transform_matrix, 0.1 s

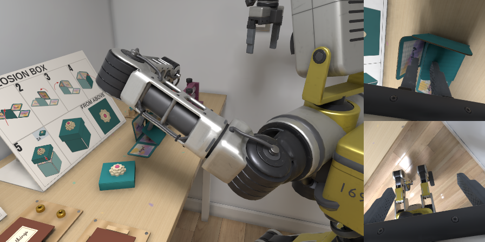R 358 -187 292, 0 0 -100, 0 -100 0, 110. L 531 158 55, 31 23 -92, -75 -53 -39, 21. Base. Camera -167 557 462, 70 -55 -45, -62 -78 0
right matrix: 1.000 0.000 0.001 0.358 0.000 -1.000 0.001 -0.187 0.001 -0.001 -1.000 0.292; gripper: 0.110
left matrix: 0.576 -0.755 0.314 0.531 -0.817 -0.530 0.227 0.158 -0.005 -0.387 -0.922 0.055; gripper: 0.021
base: 0.000 0.000 0.000

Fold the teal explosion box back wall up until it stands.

left matrix: 0.576 -0.803 0.151 0.518 -0.817 -0.567 0.101 0.149 0.005 -0.181 -0.983 0.073
